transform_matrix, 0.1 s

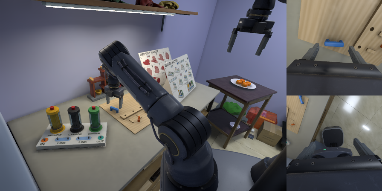R 440 -64 485, 0 0 -100, 0 -100 0, 110. L 513 534 64, 0 0 -100, -34 -94 0, 85. Base. Camera -250 300 603, 86 6 -50, 12 -99 8
right matrix: 1.000 0.000 -0.002 0.440 0.000 -1.000 -0.001 -0.064 -0.002 0.001 -1.000 0.485; gripper: 0.110
left matrix: 0.942 -0.337 -0.001 0.513 -0.337 -0.942 0.002 0.534 -0.002 -0.001 -1.000 0.064; gripper: 0.085
base: 0.000 0.000 0.000

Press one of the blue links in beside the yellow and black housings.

right matrix: 1.000 0.000 -0.002 0.441 0.000 -1.000 -0.002 -0.064 -0.002 0.002 -1.000 0.485
left matrix: 0.941 -0.337 -0.001 0.513 -0.337 -0.941 0.001 0.535 -0.001 -0.001 -1.000 0.060
